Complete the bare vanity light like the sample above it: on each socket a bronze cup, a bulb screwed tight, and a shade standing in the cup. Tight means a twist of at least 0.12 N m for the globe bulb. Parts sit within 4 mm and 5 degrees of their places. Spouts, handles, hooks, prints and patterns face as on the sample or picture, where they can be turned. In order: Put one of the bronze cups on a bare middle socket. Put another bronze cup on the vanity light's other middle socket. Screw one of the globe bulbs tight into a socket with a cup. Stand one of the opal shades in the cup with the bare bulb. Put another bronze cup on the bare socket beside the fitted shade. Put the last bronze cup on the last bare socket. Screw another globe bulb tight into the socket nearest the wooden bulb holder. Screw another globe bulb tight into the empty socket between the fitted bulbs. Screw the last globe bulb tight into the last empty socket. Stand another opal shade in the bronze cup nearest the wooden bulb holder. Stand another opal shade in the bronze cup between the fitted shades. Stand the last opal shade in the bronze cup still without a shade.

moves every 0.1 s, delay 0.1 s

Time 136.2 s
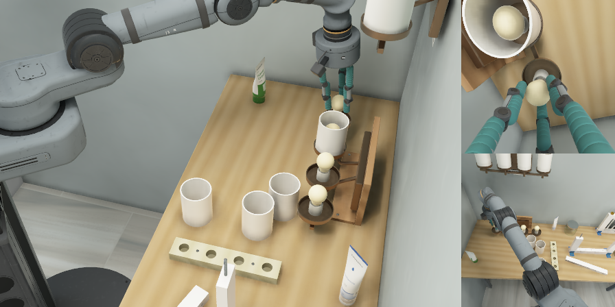C545 R568720519515599500401515501038e502639501

R500503500510556501500
R500503500510557500500e498510503
R500502500509557500500
R500502500509557501500
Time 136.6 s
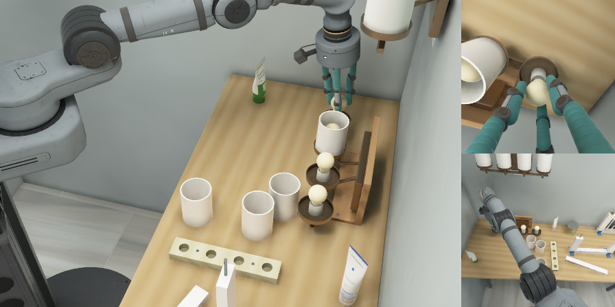C545 R568721519515599501434510574038e501642502

R500502500510557501500
R500502500511556501500e500515498
R501502500510556501500
R501502500510557501500
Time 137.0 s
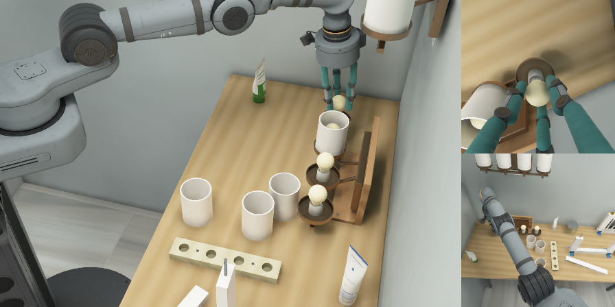C545 R568721519515599500510498599038e500647503

R500502500510557500500
R500502500510557500500
R500502501510556501500
R500502500510556501500
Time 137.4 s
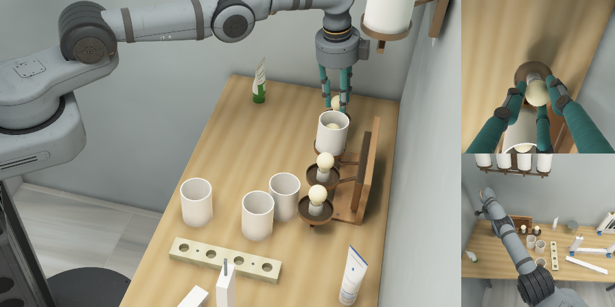C545 R568721519515599500580488558038e501651503

R500501500510557500500
R501501501509557501500
R501501501510556501500
R501500500510556501500
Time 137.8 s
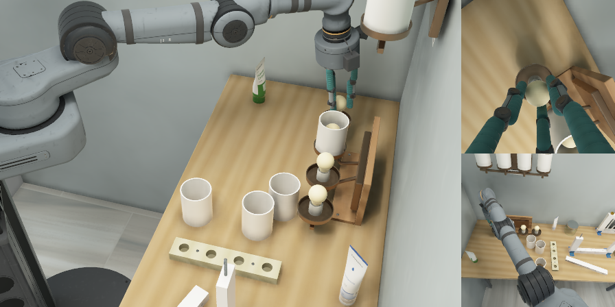C545 R568721519515599500596485478038e501654503

R501500500510556501500
R501500500510556500500
R501501500510556500500
R500501500509552500500
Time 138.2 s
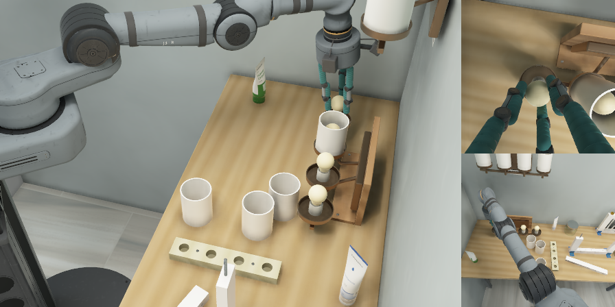C545 R568721519515599500549493413038e501655502

R500500500506533501500
hold
R500500500502502501500
Re498474501
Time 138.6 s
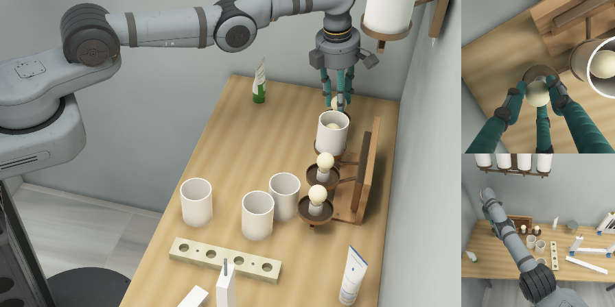C545 R568721519515599500501500400037e501656502

hold
R500500500501499500510
R500500500501499500509
hold
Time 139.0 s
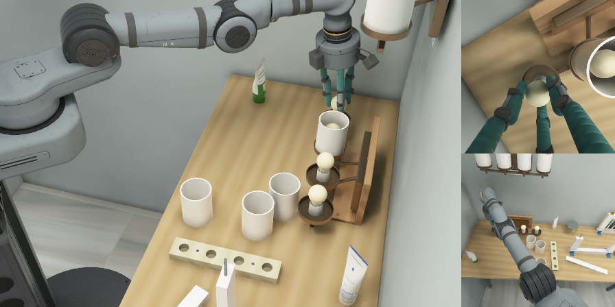C545 R568721519515599501501501400038e501657502

hold
R500500500500496501500
R500500501497477500500e499482502
R500500500494457499500
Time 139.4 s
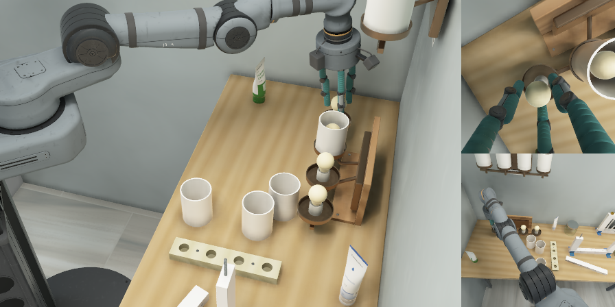C545 R568721519515599502503501400046e502656501

R499500501492446499500
R500500500492444499500
R500500500492444500500
R500499500492444499500e502477499
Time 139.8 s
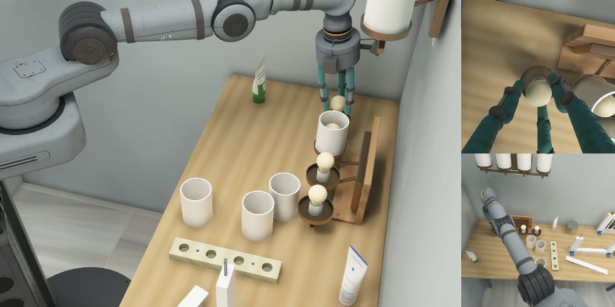C545 R568721520515599502568491428046e501649502

R500500501492444499500
R500500500492444499500
R500500500492444500500
R501499499492445500500
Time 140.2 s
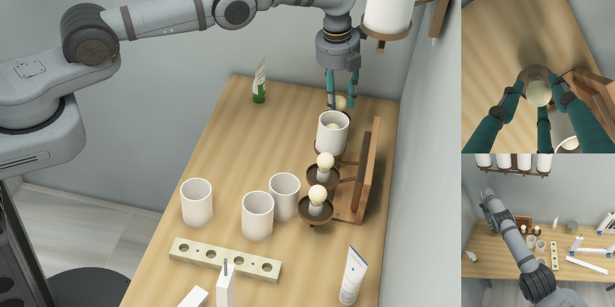C545 R568721520515599501599485503046e501642502

R501500499493445499500
R500500500493444499500
R499500501492444500500
R500499500492444500500
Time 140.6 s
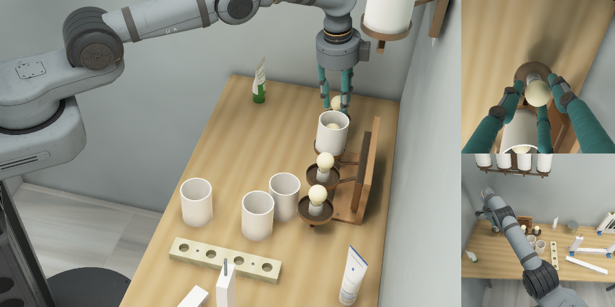C545 R568721519515599502564489576046e502638500

R500500499492444500500
R500500500492444499500
R500500501492444499500
R500500500492445500500
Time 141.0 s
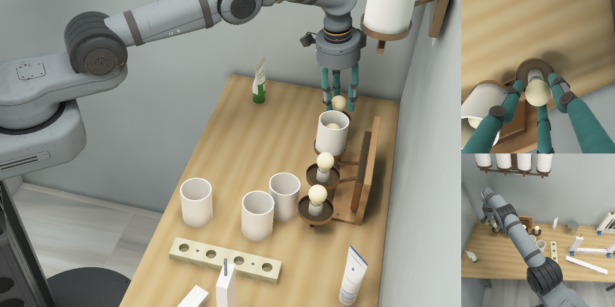C545 R568721519515599501487501599046e503637498

R500500499492444500500
R500501499492444500500
R500500500492444500500
R500500500492444500500
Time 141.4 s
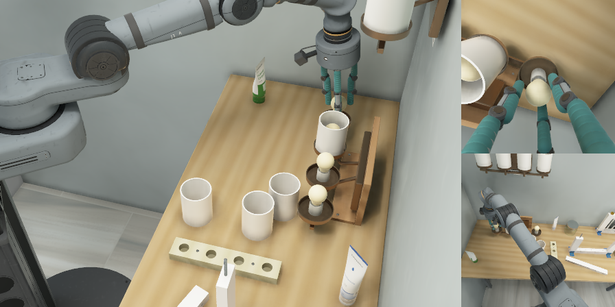C545 R568721519515599501419512557046e504637497

R500500501492445500500
R500500500492444500500
R500500500492444500500
R500500499492444499500
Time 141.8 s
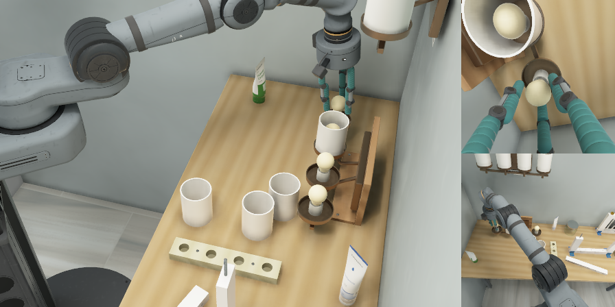C545 R568721520515599501404515477046e504639496

R500500500492444499500
R499500500493448500500
R500500500496467500500
R500500500498488500500
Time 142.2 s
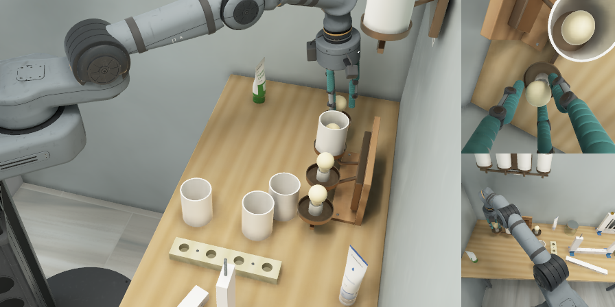C545 R568721519515599502451509413046e504638495

hold
R500500501500500500488
hold
hold
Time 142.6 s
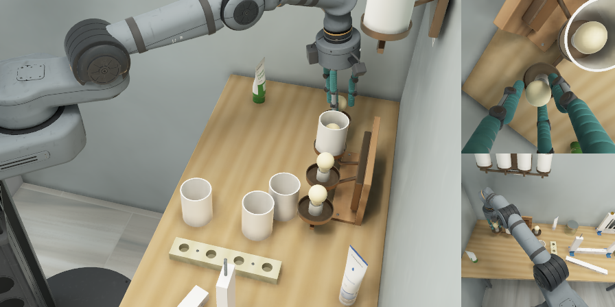C545 R568721520515599502461507408046e504639495

hold
R500500500501504500500
R500500500503523500500
R500500500506544500500
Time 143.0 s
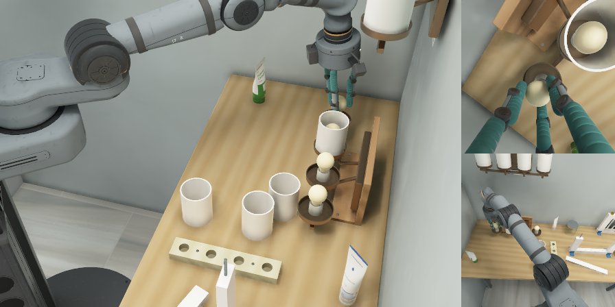C545 R568721519515599502459508409037e504639495

R500500500508555500500
R500500500510556500500
R500500500510556501500
R500500500510556501500
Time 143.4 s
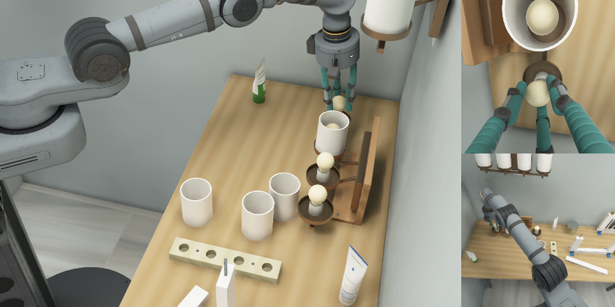C545 R568721519515599500409514460038e504637496

R500500500510556501500
R500501500510556500500
R500500500510556501500
R500500500510556501500
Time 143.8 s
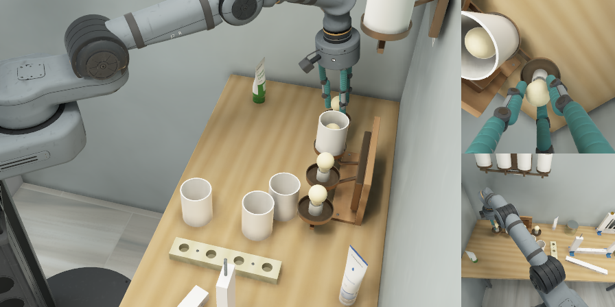C545 R568721519515599500410514542038e503637497

R500500500509556500500
R500500500509556501500
R500500500510556501500
R500500500510556501500
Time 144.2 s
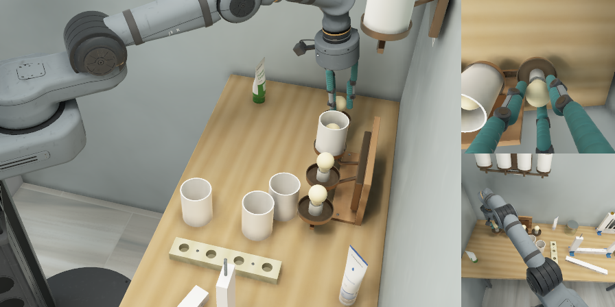C545 R568722519515599500471505595038e503637499

R500500500510556501500
R500500500510556501500e500501498
R500500500509556500500
R500500500509556500500
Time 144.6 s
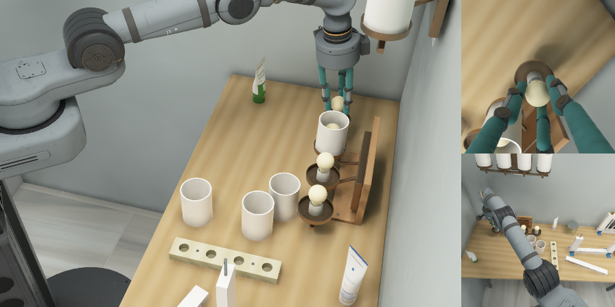C545 R568722519515599501550492586038e503638500

R500500500509556500500
R500500500510555501500
R500500500510555501500
R500500500509556500500
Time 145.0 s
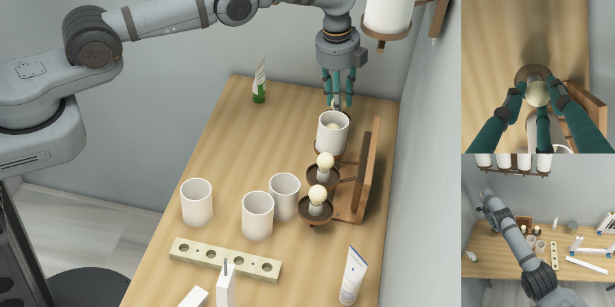C545 R568722519515599500597485520038e502640501

R500500500509556500500
R500500500509556501500
R500500500510556501500
R500500500510556501500e498514499
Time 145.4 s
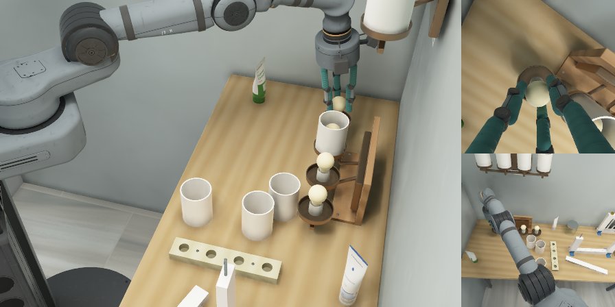C545 R568722519515599500580488441038e501644502

R500500500509556500500
R500500500508552501500
R500500500506533501500
R500500500504512500500
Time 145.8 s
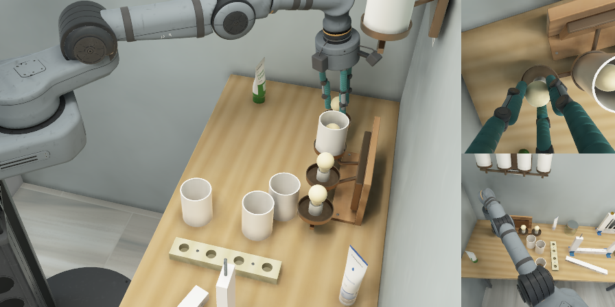C545 R568722519515599500512498401038e501649503

R500500501502502500500
hold
hold
R500500500501500500509
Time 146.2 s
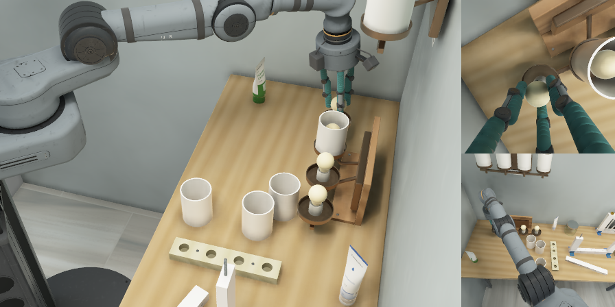C545 R568722519515599501501501400037e501650503

hold
hold
hold
R500500500499496500500
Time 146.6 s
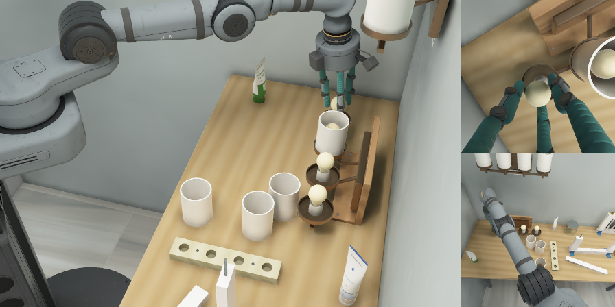C545 R568722519515599502501502400047e501650502

R500500501497477500500
R500500501494456500500
R500500499492446499500
R500500499492444499500
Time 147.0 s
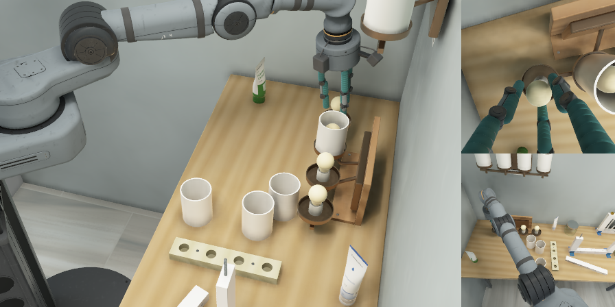C545 R568722520514599502533497406046e501648502

R500499501492444499500
R500500500492444500500
R500500500492444500500
R501500499492444499500e501492498
